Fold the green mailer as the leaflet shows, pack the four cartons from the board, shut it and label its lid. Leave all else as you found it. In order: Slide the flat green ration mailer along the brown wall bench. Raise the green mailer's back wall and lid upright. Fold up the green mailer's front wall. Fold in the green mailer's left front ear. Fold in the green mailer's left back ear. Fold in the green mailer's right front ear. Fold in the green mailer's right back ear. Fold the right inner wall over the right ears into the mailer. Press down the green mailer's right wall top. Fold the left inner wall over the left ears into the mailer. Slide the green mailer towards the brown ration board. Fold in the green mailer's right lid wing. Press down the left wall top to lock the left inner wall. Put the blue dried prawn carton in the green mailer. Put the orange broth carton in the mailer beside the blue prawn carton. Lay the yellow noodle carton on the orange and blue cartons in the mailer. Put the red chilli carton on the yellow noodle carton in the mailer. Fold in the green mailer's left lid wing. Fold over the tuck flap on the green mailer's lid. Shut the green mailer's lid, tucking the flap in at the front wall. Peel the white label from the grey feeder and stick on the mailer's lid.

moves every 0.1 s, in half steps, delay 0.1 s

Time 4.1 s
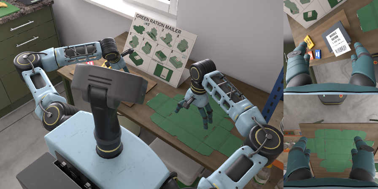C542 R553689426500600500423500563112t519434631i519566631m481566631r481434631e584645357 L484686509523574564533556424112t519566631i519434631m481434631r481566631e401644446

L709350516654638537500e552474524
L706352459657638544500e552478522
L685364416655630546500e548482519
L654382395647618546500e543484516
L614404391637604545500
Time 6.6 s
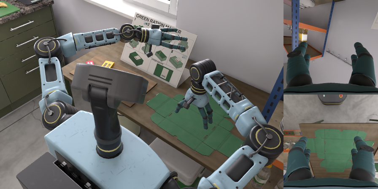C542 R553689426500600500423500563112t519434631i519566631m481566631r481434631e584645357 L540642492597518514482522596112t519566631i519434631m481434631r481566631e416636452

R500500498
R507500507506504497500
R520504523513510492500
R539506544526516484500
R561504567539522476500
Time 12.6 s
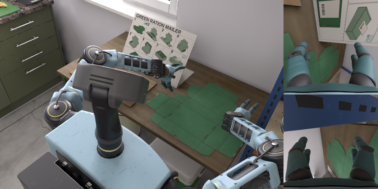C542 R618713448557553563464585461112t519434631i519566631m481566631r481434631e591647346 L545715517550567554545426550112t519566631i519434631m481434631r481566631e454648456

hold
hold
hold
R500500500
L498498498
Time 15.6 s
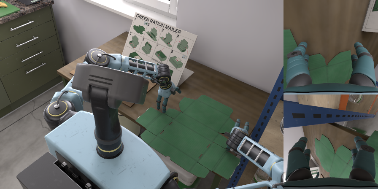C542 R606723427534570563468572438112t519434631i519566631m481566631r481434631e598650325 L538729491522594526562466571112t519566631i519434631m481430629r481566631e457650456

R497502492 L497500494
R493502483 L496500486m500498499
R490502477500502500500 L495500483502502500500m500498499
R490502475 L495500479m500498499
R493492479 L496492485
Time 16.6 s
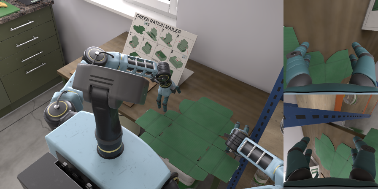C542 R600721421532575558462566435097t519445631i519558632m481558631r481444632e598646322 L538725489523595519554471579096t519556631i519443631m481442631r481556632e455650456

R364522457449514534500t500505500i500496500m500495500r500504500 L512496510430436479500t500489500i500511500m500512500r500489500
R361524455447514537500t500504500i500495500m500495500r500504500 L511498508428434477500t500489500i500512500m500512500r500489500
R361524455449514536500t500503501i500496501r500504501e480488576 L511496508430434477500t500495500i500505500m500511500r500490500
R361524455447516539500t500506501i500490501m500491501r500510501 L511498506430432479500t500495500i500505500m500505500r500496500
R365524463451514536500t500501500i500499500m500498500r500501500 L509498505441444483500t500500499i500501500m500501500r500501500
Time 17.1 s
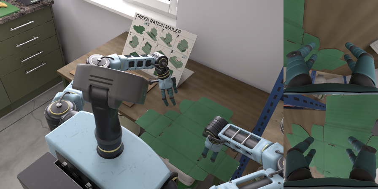C542 R573726412516595525443530423081t519452631i519549631m481550631r481451631e594643336 L541725490537592485510512599070t519543631i519456631m481457631r481543631e458659456

R372524474456512531500t500499500 L505500503462464488500t500495500i500508500m500507500r500494500
R388524495469508523500 Lt500499500i500503500m500502500r500498500
R406522521482506513500 Lt500495500i500507500m500507500r500492500
R432518531 Lt500501500i500499500m500499500r500500499
Lt500501500i500499500r500501500
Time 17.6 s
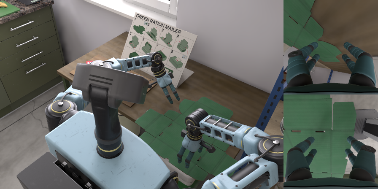C542 R550731409501600501435501424081t519452632i519548631m481548631r481452631e588646351 L542725491548584475492533594060t519538631i519462631m481462631r481538631e459663455

R481506511500500502500
hold
hold
hold
R502506498 L504500497483484495500
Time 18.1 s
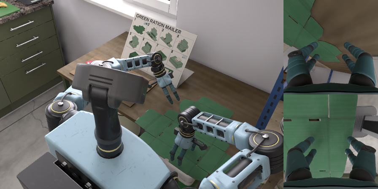C542 R546732412500600500435500424081t519452632i519548631m481548631r481452631e586647353 L542725491548584475492533594063t519540631i519461631m481461631r481540631e459663455

R502512498 L510500496464466489500
R501516496507502495500 L514502496449454484500
R499516494514502488500 L514504496445448482500
R497514492520500483500 L514504498443446483500
R495512493523500478500 L514504498443446483500
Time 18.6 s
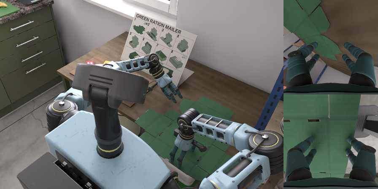C542 R546734411504600504434506425081t519452632i519549631m481548631r481452631e586647353 L545725491562571467474558577063t519540631i519460631m481461631r481540631e459669454

R495512493527500476500e491484509 L514504496442446481500
R495510495527500478500e490484512 L514504496445450482500
R495506495520500485500 L508502497459464486500
L504498497479480493500
hold
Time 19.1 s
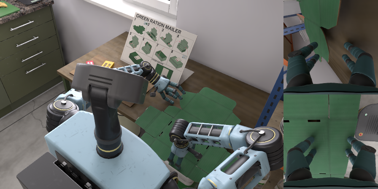C542 R546736411518596521437527427081t519452632i519549631m481549631r481452631e585645355 L548726491580551469462584540063t519540631i519460631m481461631r481540631e454675454

L499498496
hold
L499498496500500500500
L512498484
L535498464
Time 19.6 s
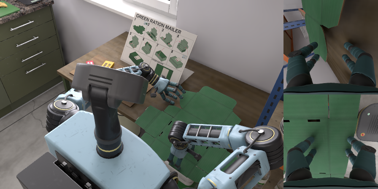C542 R546736411518596521437528428081t519452632i519549631m481549631r481452631e585645355 L548725491581550470462585537063t519540631i519460631m481461631r481540631e453675454

L556498445
L569498435
R504494497493500505500 L560496442
R506484499480500517500 L536494460504502497500
R507476503468500527500
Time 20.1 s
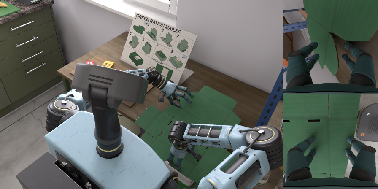C542 R546736411517597519437526427081t519452632i519549631m481549631r481452631e585644354 L559725482581550470462585537063t519540631i519460631m481461631r481540631e457675453

R507474505461500534500 L501494492505504495500
R498480498468500531500t500487500i500512500m500512500r500487500 L497492494505506495500
R483490484485498519500t500483500i500517500m500516500r500483500 L497492494506506497500
R478504475498498502500m500516500r500484500 L497492494506504497500
R482518478509500491500t500492499 L497494494
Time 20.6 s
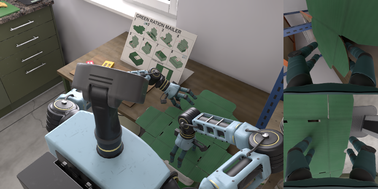C542 R545733410499600499435499424106t519438632i519560632m481560631r481440632e586646353 L560725480581549469465584542063t519540631i519460631m481461631r481540631e456675453

R490528487514500486500 Lr500499499
R495534493518500485500
R497530496516500487500 L493492495505510493500
L486478490515524479500
R500516498t500502501r500503501 L475466484525542466500
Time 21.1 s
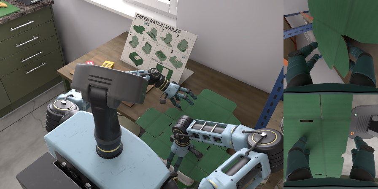C542 R544737408509599510435514425112t519432630i519566631m481566631r481432630e586646354 L559723479582548467469584545063t519540631i519460631m481461631r481540631e455676453

L466458479533556454500
Rt500503501r500504501 L458452476539568451500r500499501
Rt500504502 L453452473543576453500r500499501
R502514500498500500500r500505502 L450454467548580458500
R502520500505500495500t500505502r500506502 L449456461553582465500
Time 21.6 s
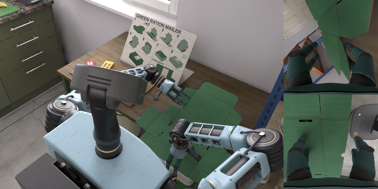C542 R543737408511599513435517426112t519432630i519566631m481566631r481432630e585645354 L552715475575535444517571568063t519540631i519460631m481460631r481543631e460676451

R502524500511498490500 L446458456559582477500r500495500
R502528498514498488500t499505502r500506502e488506516 L446462452563578488500r500493500
R502530498516498485500t499505502 L445470448569570499500r500491500e448440530
R502530498516500485500r500506503 L444478442576558506500r500490500
R502530498516500485500 L443486436578546508500i500499500m500499500r500490500
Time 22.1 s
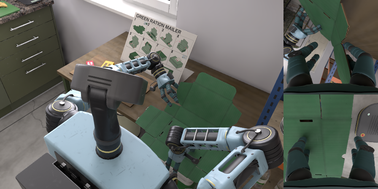C542 R544740408522594526438534429112t519433631i519566631m481566631r481433630e583646358 L541708466546556431562536570063t519540631i519460631m481460631r481545631e455666456

R502530498516498485500t500506502 L441494432574536505500r500490500
R502524498512498488500r500507503 L441502432562532498500t500503500i500496500m500496500r500495501
R500518498507498495500 L439510435550530494500i500497500m500497500
Rt500507503r500509504 L439518437540528494500t500505500i500495500m500495500r500501501
Rt499508503 L442524440536526494500r500501501
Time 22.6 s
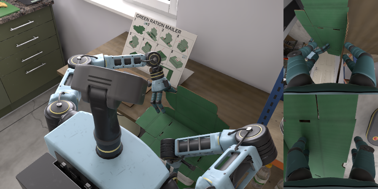C542 R544743409532587537443549434112t519432630i519566631m481566631r481431630e581649360 L528708454531584456577505563068t519542631i519458631m481458631r481541631e436657458

Rr500510504 L445530446534524497500t500505500i500495500m500495500r500504500
Rt499509503 L450534451532520499500r500503500
Rr500511504 L457534456529518502500t500504500i500495500m500495500r500505500
L462534462525516504500t500503500
Rt500509503 L468532467522514509500t500504500i500496500m500496500r500504500
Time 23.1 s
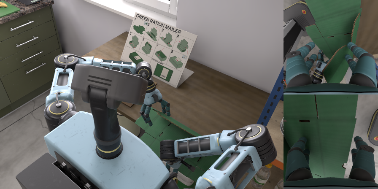C542 R544743409532587537443549434112t518433631i519566631m481566631r481433631e581649360 L518715445527592472586490551081t519549631i519452631m481452631r481549632e427656457

Rr500510503 L473530472518512511500
Rt500508503r500510503 L481522481514508510500t500501500
L488514488t500499500r500498500
Lt500496501i500504501m500504501r500495501
Lt500492501i500510501m500510501r500488502
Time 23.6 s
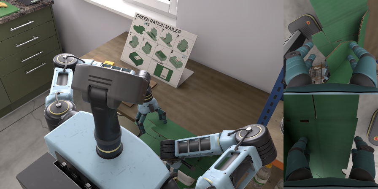C542 R544743409531587537443549434112t519434631i519566631m481566631r481434631e581649360 L514720441521596481589489544088t519553631i519449631m481449631r481555631e427656458

Lt500493501
hold
hold
Lt500499500i500499500m500499500r500493501
Rr500509502 L507490505492498499500t500497500i500501500m500501500r500489501
